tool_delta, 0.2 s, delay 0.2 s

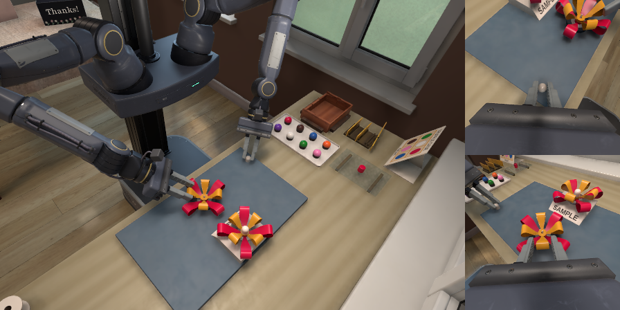R -79 671 466, 81 59 0, 0 0 -100, 35. L 103 700 634, -15 80 -58, -97 0 26, 17. Base. Camera 738, 5 74 67, 100 -7 0

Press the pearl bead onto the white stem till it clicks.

R515509459500500500500 L528503475498500502483 B500500500
